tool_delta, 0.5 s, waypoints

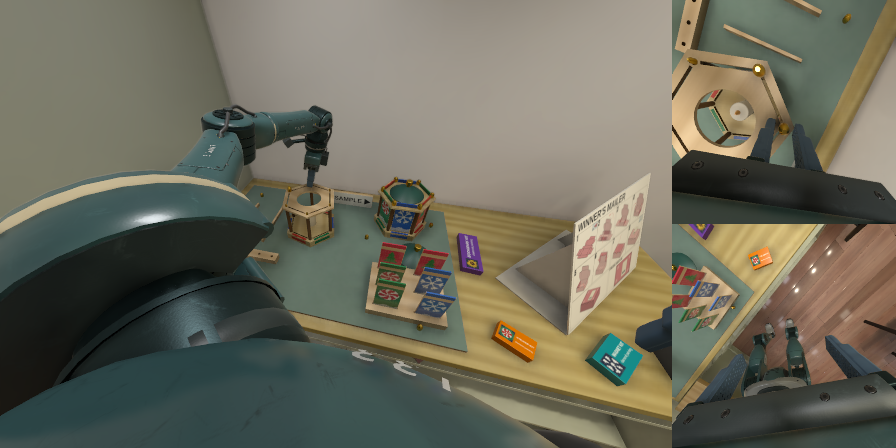R 307 196 25, 0 100 0, 67 0 -74, 110. L -88 433 666, -19 98 1, 7 0 100, 25. Base. Head 48 44. Camera 594, 0 69 72, 100 0 0

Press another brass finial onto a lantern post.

R500500500 L534510478502489481507 B500500500
